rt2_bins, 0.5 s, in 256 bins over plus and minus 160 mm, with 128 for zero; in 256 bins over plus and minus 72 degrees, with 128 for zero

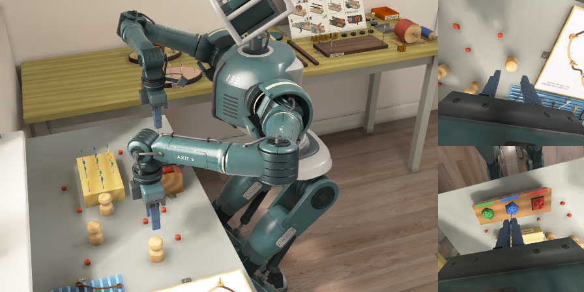R 321 -56 175, 0 -1 -100, 0 100 -1, 4. L 426 322 132, 0 -1 -100, -2 100 -1, 44. Base. Camera 588 1346 970, -26 -81 -53, -95 33 -2

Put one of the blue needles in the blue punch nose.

0 125 128 109 128 128 128 255 128 128 128 128 128 128 154 128 128 128
